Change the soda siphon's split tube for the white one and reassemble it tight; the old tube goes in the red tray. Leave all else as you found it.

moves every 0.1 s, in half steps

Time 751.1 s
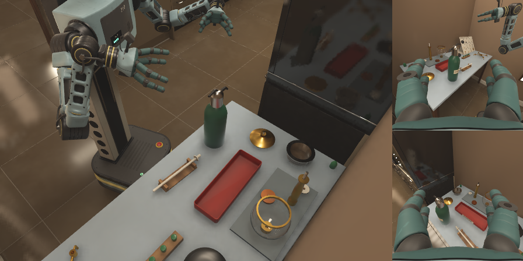C550 R475639427594533502503500400112t519434631i519566631m481566631r481434631e394691417 L522676547494507400401490505112t519566631i519434631m481434631r481566631e457703613

R498500502 L498498500
B502497500
B508488500
R498500498 B516476500
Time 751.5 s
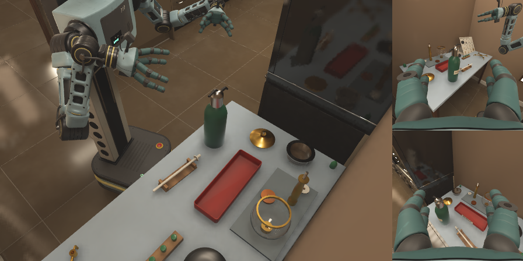C550 R476639425594533502503499400112t519434631i519566631m481566631r481434631e395691415 L523676545494506400401490505112t519566631i519434631m481434631r481566631e457703611

B523465500
B529456500
B533451500
B535448501
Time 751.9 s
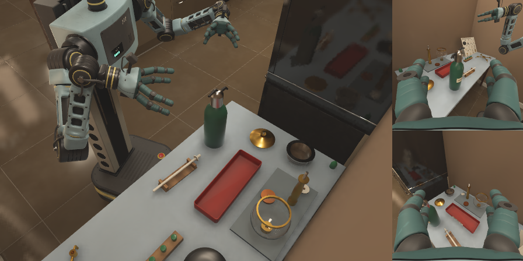C550 R480640404594533502503500400112t519434631i519566631m481566631r481434631e399691395 L527676524494507400401489505112t519566631i519434631m481434631r481566631e461703590

L498500504 B534449501
B532452500
B527459500
B521468500
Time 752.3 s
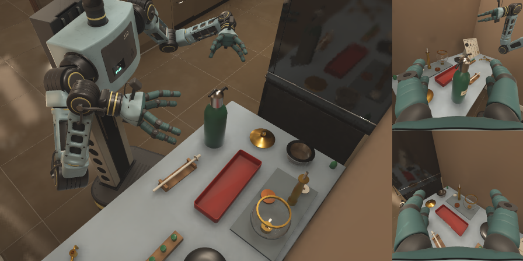C550 R486640378594533503503500400112t519434631i519566631m481566631r481434631e404691371 L533676498494507400401489505112t519566631i519434631m481434631r481566631e466703566

B514479500
B507490500
hold
R498496508
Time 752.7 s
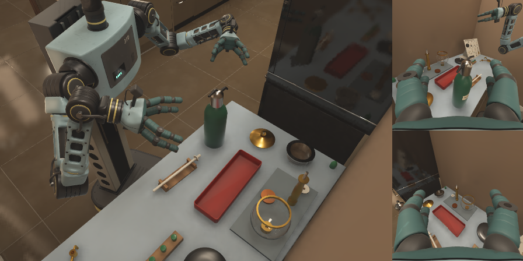C550 R486639374594533503503500400112t519434631i519566631m481566631r481434631e406691364 L533676494494507400401489505112t519566631i519434631m481434631r481566631e467703560

hold
hold
hold
hold
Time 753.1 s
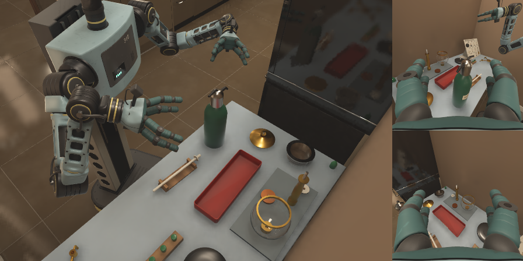C550 R487639374594533503503500400112t519434631i519566631m481566631r481434631e406691364 L534676494494507400401489505112t519566631i519434631m481434631r481566631e468703560

hold
hold
R513504511500496500500t500502501i500496501m500496501r500504501 L502494496502496504500t500489500i500511500m500511500r500489500
R533510518500492498500t500509503i500487504m500487504r500514504 L509488488501490510500t500488500i500512500m500512500r500488500
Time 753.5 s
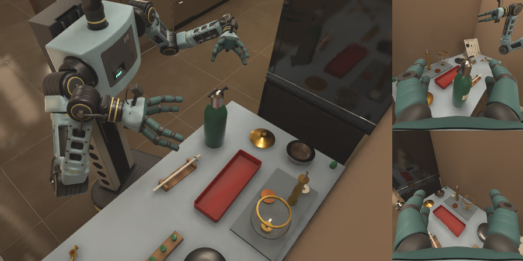C550 R488640375594533504504500400112t519435632i519564632m481564632r481436632e406691364 L534676494495507400401488504106t519561632i519438632m481438632r481562632e468703560

R562520535500486498500t500504501i500494502m500494502r500506502 L519478477505480516500t500489500i500512500m500512500r500488500
R585530551502480496500t500510503i500484504m500484504r500515504 L526470471507472524500t500489500i500511500m500511500r500489500
R593546565502476496500t500496498i500506498m500506498r500494498 L530466466508468529500t500489500i500511500m500511500r500489500
R588562575502474496500i500507497m500507497r500493497 L530466466508466531500t500489500i500511500m500511500r500489500
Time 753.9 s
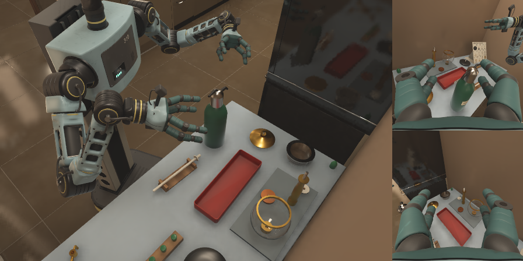C550 R501645383594532514515501401099t519440633i519556634m481556634r481444634e410692365 L539671489508512401404475489078t519546631i519452631m481452631r481548631e469702561

R572578580500472496500 L528466465508464531500t500489500i500511500m500511500r500489500
R554590583500472496500 L524468465508464533500t500489500i500511500m500511500r500489500
R530602582502472494500 L520470465508464533500t500490500i500511500m500511500r500489500
R510610581502474496500 L516472465508464533500t500495500i500504500m500504500r500496500
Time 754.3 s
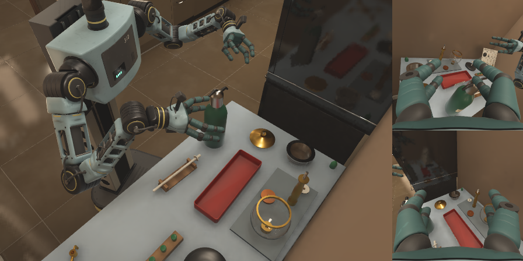C550 R510660396591530529530501405111t519436631i519564631m481564631r481437631e410699372 L543667483525520405414459469054t519534631i519464632m481464632r481536632e472698565

R492616578502476496500r500499500 L512476467508464531500t500497500i500505500m500505500r500495500
R482616573500478496500 L508478468508464531500t500496499i500505499m500505499r500495499
R476618571502478496500 L506482470508464531500t500490498i500515497m500515497r500485497
R474616571502480498500 L504484470508464531500t500496499i500505499m500505499r500495499
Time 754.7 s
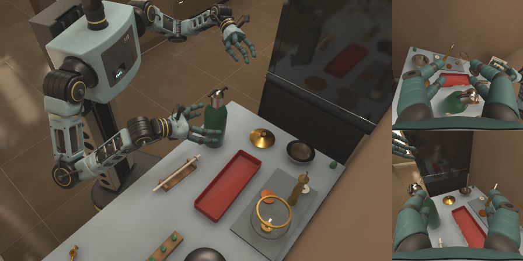C550 R508679409587527540541500409112t519436631i519564631m481564631r481436631e398706381 L546664478538531413430448451039t519527630i519472630m481472630r481528630e478692568

R472618571502480498500 L502486472508464531500t500503500i500498500m500498500r500502500
R472618571500480498500 L497490474508464531500i500494501m500494501r500506501
R472618571500478498500 L493492476508464533500t500504501
R472616571500478498500 L489494475508464533500
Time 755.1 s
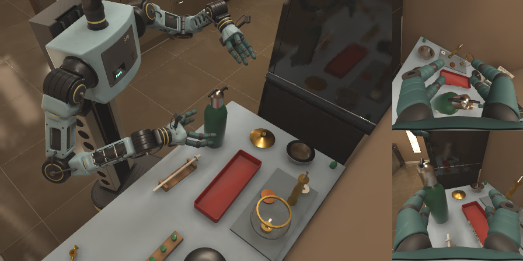C550 R504698421583526550552500414112t519436631i519564631m481564631r481436631e386707388 L546663474548543424452440436047t519532631i519469631m481469631r481531631e485686567

R472616571502480498500 L487496477508464533500
R472616569502480498500 L485500477508464533500
R474610565500480498500 L483502479508466533500
R477602561500482498500 L481504481508466531500
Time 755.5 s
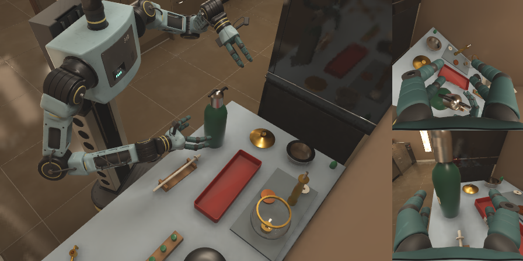C550 R500717432577524559561500421112t519436631i519564631m481564631r481436631e382707391 L544663470553556436477437426048t519532631i519468631m481468631r481532631e494683560

R481578547500486500500 L479506481510466531500
R486556533500490500500 L477508483510464531500
R491530520 L473510482510464533500
L471510484510466533500
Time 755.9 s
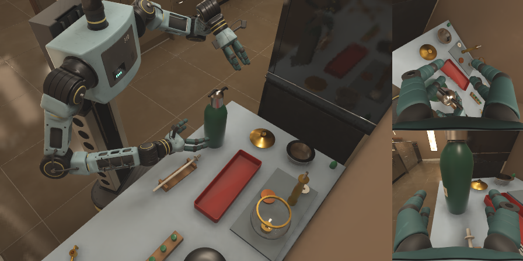C550 R498726438574524563565500424112t519436631i519564631m481564631r481436631e382708393 L540665468553568450504439421048t519532631i519468631m481468631r481532631e501680551

L471510484510466533500e537468448
L473510484510466531500e536456458
L473512484510464531500e534452462
L473512484508464533500e530456462
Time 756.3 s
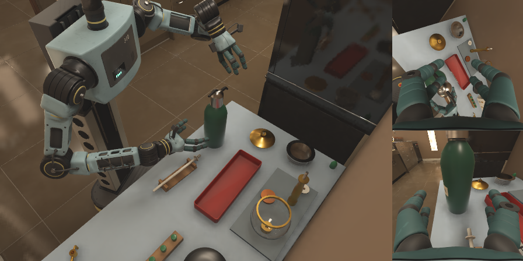C550 R498727438574524563565500424112t519436631i519564631m481564631r481436631e382708393 L536667465549580465530447421048t519532631i519468631m481468631r481532631e507674543

L473512484508466533500e526456463
L473512484508466533500e522460461
L475512487510466533500e520460463
L475514485508466533500e518454469
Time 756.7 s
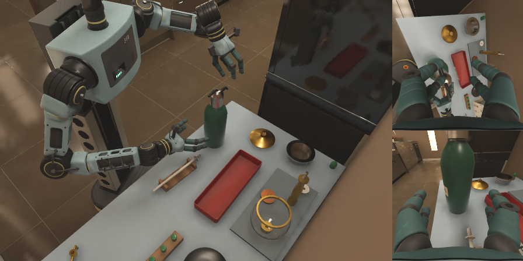C550 R498726438574524563565500424112t519436631i519564631m481564631r481436631e382708393 L532670463540588476551457426048t519532631i519468631m481468631r481532631e511667537

L475514485508466533500e516450473
L473514486508464533500e513450479
L473514486510464533500e511454477
L473514486510466531500e509460474
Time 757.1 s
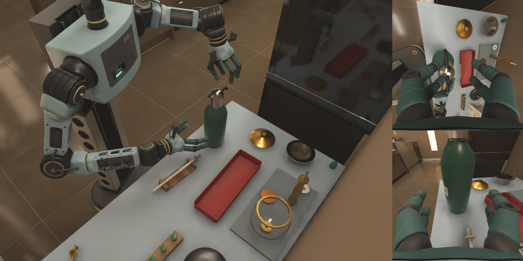C550 R498726438574524563565500424112t519436631i519564631m481564631r481436631e382708393 L528672461527596488572472436048t519532631i519468631m481468631r481532631e513660533

L473514484508466531500e508466472
L471514484508466531500e506472472
L473514484508468531500e505470480
L473514486506470528500e503476480
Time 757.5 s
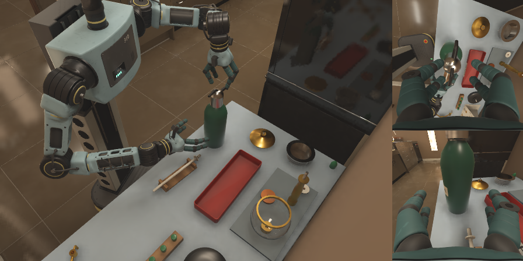C550 R498727438574524563565500424112t519436631i519564631m481564631r481436631e381708393 L523676458509600498587491452048t519532631i519468631m481468631r481532631e514654529

L479510489505476522500e503478488
L484508493503482516500e500486492
Re500504506 Le500490496
hold
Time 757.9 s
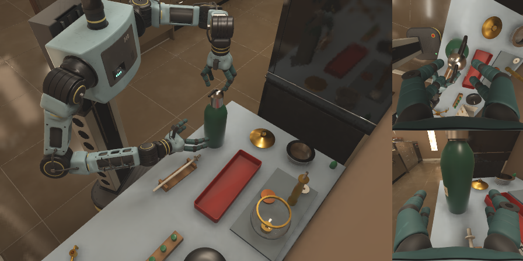C550 R498726438574524563565500424112t519436631i519564631m481564631r481436631e381708393 L520677457501600500592500461048t519532631i519468631m481468631r481532631e514651527

hold
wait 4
L496498502
R496498502
hold
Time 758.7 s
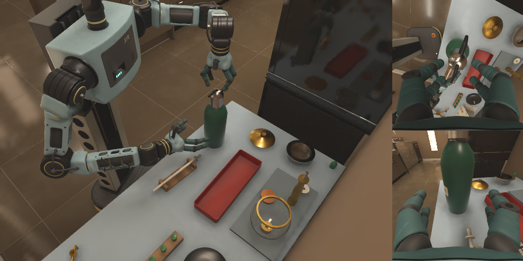C550 R498726438574524563565500424112t519436631i519564631m481564631r481436631e381708394 L520677457500600500592500461048t519532631i519468631m481468631r481532631e514651527

hold
hold
R509504511 L498512500e500496504
R525508521 L498528498e499492510
R546514537e551524523 L496554496e501488518
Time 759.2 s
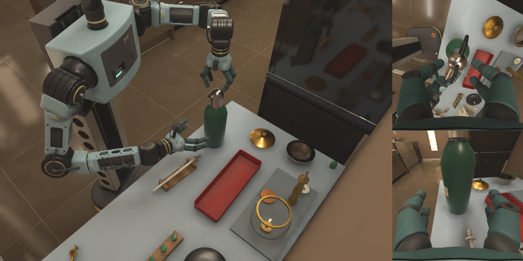C550 R499727439574524563565500424112t519436631i519564631m481564631r481436631e383709395 L520678457500600500592500461048t519532631i519468631m481468631r481532631e514651528

R563518552e568532532 L498574498e501488522
R569522558e576534538 L498584500e499494522
R569520560 L498580502e499504514
R563520558 L498564502
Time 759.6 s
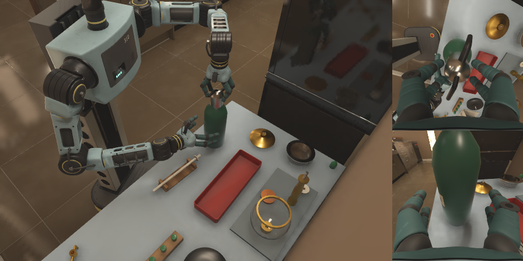C550 R510731447574524563565500424112t519436631i519564631m481564631r481436631e394713400 L520691456500600500592500461048t519532631i519468631m481468631r481532631e514650531

R557518555 L498546502
R546514545 L498526502
R534510532
R519504517500500500500
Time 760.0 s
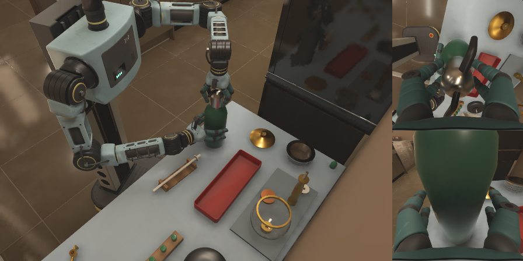C550 R518733454574524563565500424112t519436631i519564631m481564631r481436631e403715406 L520697456500600500592500461048t519532631i519468631m481468631r481532631e514651532

hold
hold
Rt500506500i500494500m500494500r500506500
Rt500512500i500488500m500488500r500512500
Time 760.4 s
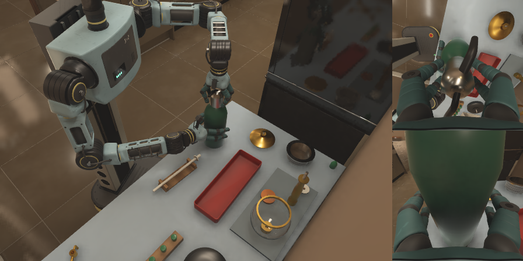C550 R520734456574524563565500424110t519437631i519563631m481563631r481437631e404715406 L520697456500600500592500461048t519532631i519468631m481468631r481532631e514652532

Rt500511500i500488500m500488500
Rt500511500i500489500m500489500r500511500
Rt500499500i500494500m500494500
Rt500512501i500481501m500482501r500519501
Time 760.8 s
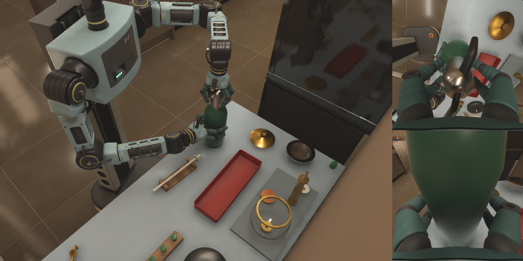C550 R520734456574524563565500424090t519447631i519552631m481552631r481447631e404716406 L520697456500600500592500461048t519532631i519468631m481468631r481532631e514652532

Rt500526500i500460497m500461497r500539498
Rt500538496i500445489m500446489r500555490
Rm500446489
hold
Ri500445488m500445488
Rt500534497i500445489 Lt500494500i500506500m500506500r500494500
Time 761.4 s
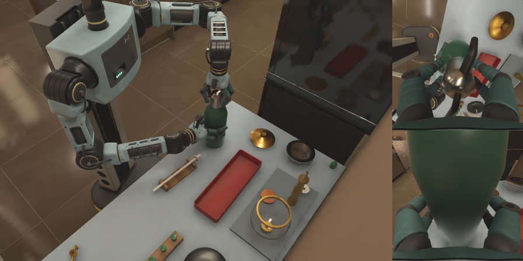C550 R520734456574524563565500424084t519451631i519551631m481551631r481450632e404715406 L520697456500600500592500461048t519532631i519468631m481468631r481532631e514652532

Lt500488500i500512500m500512500r500488500
Lt500488500i500512500m500512500r500488500
Lt500496499i500506499m500506499r500494499
Lt500486494i500521492m500522492r500478492
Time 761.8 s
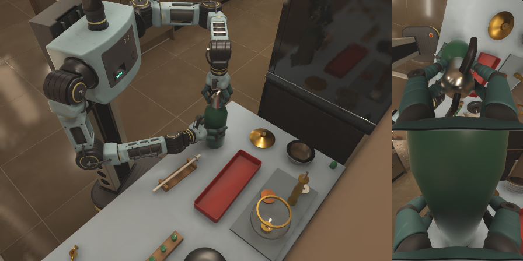C550 R520734456573524563565500424084t519451631i519551631m481551631r481450632e404715406 L520697456500600500592500461032t519524632i519476631m481475632r481525632e514651532

Lt500475488i500536481m500538480r500462480
Lt500470484i500542474m500543473r500456473
Lt500471486i500541475
L496496500500494500500t499473487m500542474r500458474
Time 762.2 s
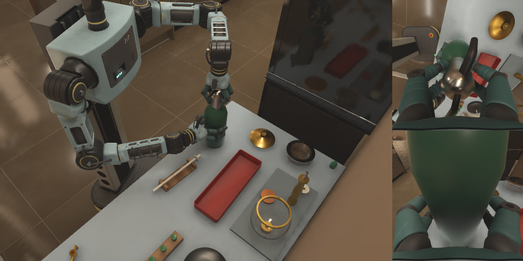C550 R520734456574524563565500424084t519451631i519551631m481551631r481450632e404716406 L520698456500600500592500461026t520521629i519479630m481477630r481523630e514652532

L496496500500470500500
L498496500500442500500t498475488
L498496500500420500500
L498496500500410500500
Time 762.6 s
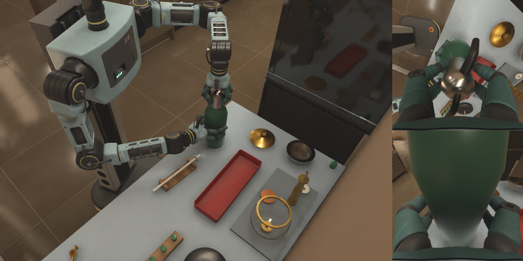C550 R520734456573524564566500425084t519451631i519551631m481551631r481450632e404715406 L520698456500600500599500484025t520521629i519479630m481477630r481523630e514652532

L498496500502406500500
L498496500502410500500
L498496500502436500500
L498496500500464498500
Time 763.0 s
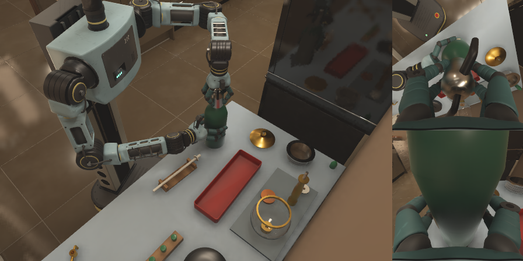C550 R520734456573524564566500424084t519451631i519551631m481551631r481450632e404715406 L520697456500600500595500532025t520521629i519479630m481477630r481523630e514652532

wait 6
L496494500
R496498498
hold
Lt498475489i501539476m501542474r501458474
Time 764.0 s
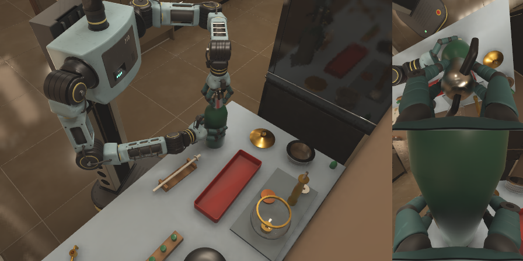C550 R520734456573524563565500424084t519451631i519551631m481551631r481450632e404716406 L520697456500600500593500538025t520521629i519479630m481477630r481523630e514652532

hold
L498494500i501539476m501542474r501458474
Li501539475m501542473r501458473
Lt499487496i501522491m501524490r501476490
Lt500501500i500500501m500500501r500501500
Lt500502500i500498500m500498500r500502500
Lt500504500i500496500m500496500r500504500
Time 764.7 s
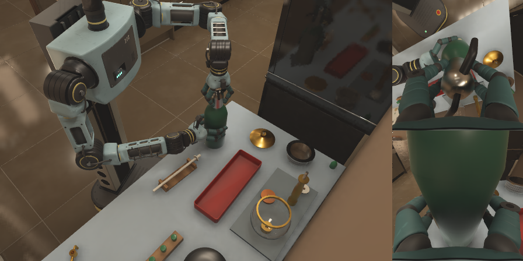C550 R520734456573524563565500424084t519451631i519551631m481551631r481450632e404715406 L520697456500600500593500538031t520523630i519476631m481474631r481526631e514652532

Lt499506500i500494499m500495499r500505500
Lt499507501i500493500m500495500r500505500
Lt499505501r500503500
Lt499503501i500497500m500498500
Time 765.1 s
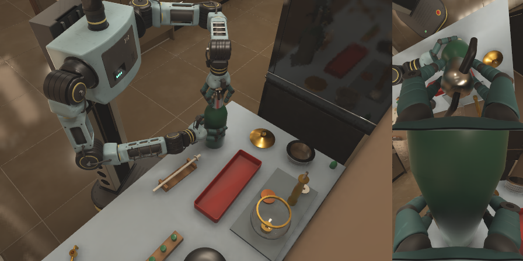C550 R520734456574524563565500424084t519451631i519551631m481551631r481450632e404715406 L520697456500600500593500538044t519530630i519470631m481469631r481530631e514652532

L496488500i500499500
L496468500
L498436500t500489500i500511500m500512500r500489500
L498402500m500511500e500444492
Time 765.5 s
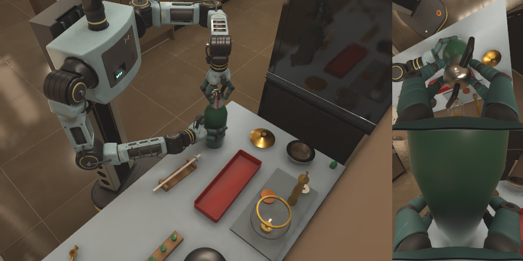C550 R520734456574524563565500424084t519451631i519551631m481551631r481450632e404715406 L520691456500600500593500538036t519526631i519473631m481473631r481526631e514650531

L481394509t500489500i500511500m500511500r500489500e498424504
L451414525t500496499i500506499m500508498r500493498e493422524
L433454524500502500500t500483493i500525489m500526489r500474489e493448526
L434494506500508502500t500473486i500539477m500539476r500461476e498482508
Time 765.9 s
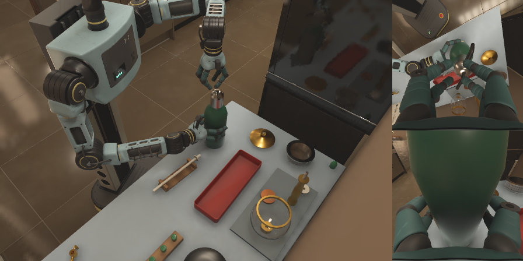C550 R519734456574524563565500424084t519451631i519551631m481551631r481450632e404715406 L513678459501600499593499537005t519512628i519490627m481490627r481509627e514639534

L453520473502514502500t500499502i500501502m500500502r500500502
L479536439502520502500t500508505i500490506m500492505r500508505
L508534420502524502500t500496499i500507498m500510497r500490497
L535522418500526500500t500502502i500495503m500496503r500504503
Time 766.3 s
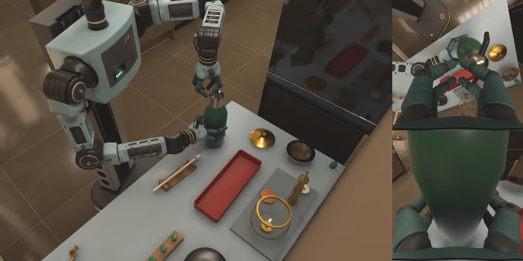C550 R520734456574524563565500424084t519451631i519551631m481551631r481450632e404715406 L510683450500600501596500527000t519509628i519494627m481493628r481506628e514640526

L564510435498526500500t500492497i500511496m500510496r500490496
L590504463498528498500t500505503i500493504m500494503r500506503
L602500506498530498500t500503502i500494503r500506503
L595500549498532498500t499507504
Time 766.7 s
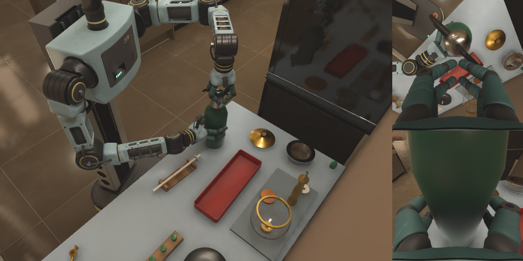C550 R520734456573524563565500424084t519451631i519551632m481551631r481450632e404715406 L524684444499600501599501511005t519510630i519490630m481489630r481511630e514640519

L572498582498530498500t499506502
L539498594498528498500
L503498598500526498500
L466498602502528500500t500499500i500499500
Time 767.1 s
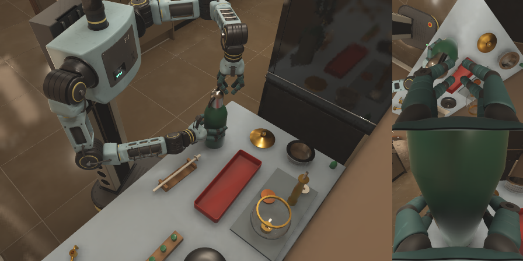C550 R519734456573524563565500424084t519451631i519551632m481551631r481450632e404715406 L531684459500600499600500495011t518515632i519488631m481488631r481513631e514641531

L431498586502530500500
L401498555502532500500
L389498508502532500500m500497501
L400500464502530502500m500495502
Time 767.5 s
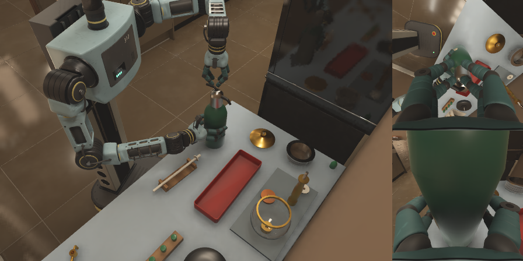C550 R519734456573524563565500424084t519451631i519551632m481551631r481450632e404715406 L516683467501600500597499478010t518514632i519487631m481490630r481513632e512642543

L424498432502528502500m500495502
L447498411500528502500m500495502
L480498397500528502500m500498501
L516498391500530500500m500501500r500500499
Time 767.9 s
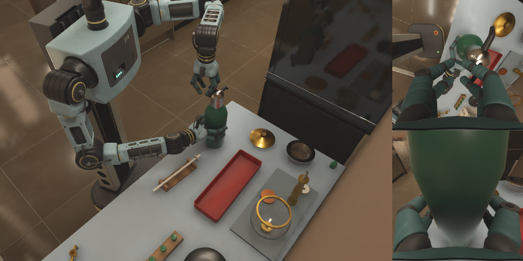C550 R520734456573524564565500424084t519451631i519551632m481551631r481450632e404715406 L509683456500600501594500465010t518514632i519487631m481486632r481513631e514641530

L555498409498532500500
L589500443498532500500r500501500
L605500488498532500500
L600498532498530498500
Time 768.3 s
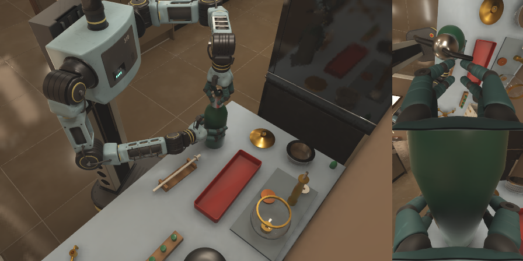C550 R520734456573524564565500424084t519451631i519552632m481551631r481450632e404715406 L522683444499600501584501446009t518512631i519487631m481487631r481513631e514641519

L583498565498528498500t501502500
L559498587498528498500
L526498602500528498500
L488498608500530498500t500499500
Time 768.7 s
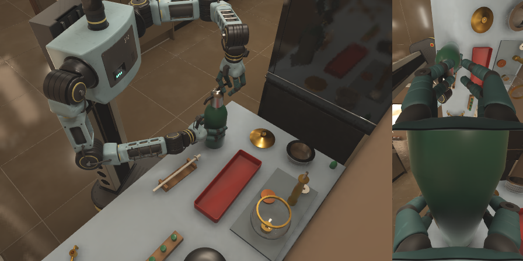C550 R519734456573524563565500424084t519451631i519551632m481551631r481450632e404715406 L531683455500600500576500435010t519514631i519488631m481487631r481513631e514642529

L445498593500530500500e487498599
L406500563502532500500m500496501e488500571
L393498522502530500500m500494501e494498528
L399498486502528502500m500494501e502500492
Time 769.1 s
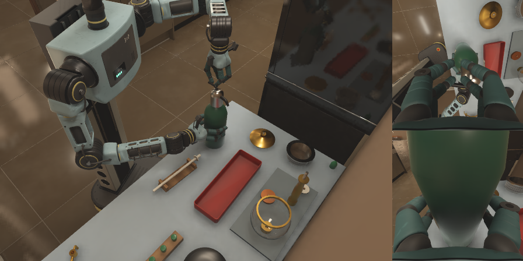C550 R519733456573524563565500424084t519451631i519551632m481551631r481450632e404715406 L518683467501600500562499422010t519513631i519487631m481488631r481513631e512642542

L414498453502526502500e509496454
L428498422500528502500m500499500e512496423
L457498400500530500500m500501500e510490398
L496498388500532500500e504492388
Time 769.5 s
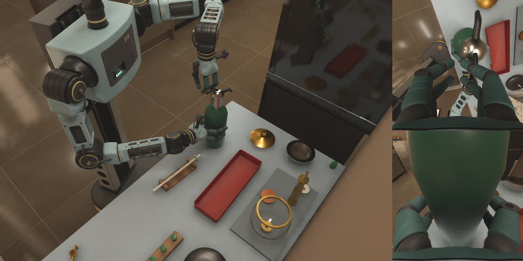C550 R520734456573524563565500424084t519451631i519552632m481551631r481450632e404714406 L509682458500600500551500414008t519512631i519487631m481485631r481513631e514641532

L539500402500532500500
L580500430498532500500t500504501m500501500
L598498471498530500500t500504501
L600498505498526500500
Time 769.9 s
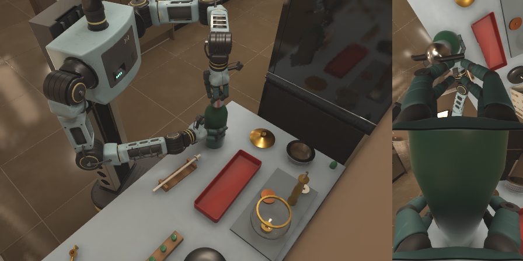C550 R520733456573524564565500424084t519451631i519552632m481551631r481450632e404715406 L520682444499600501533501406010t519513631i519487631m481487631r481513631e514640519

L590498541498526498500
L580498573498528498500t500499500
L549498597498530498500
L506498610500532498500
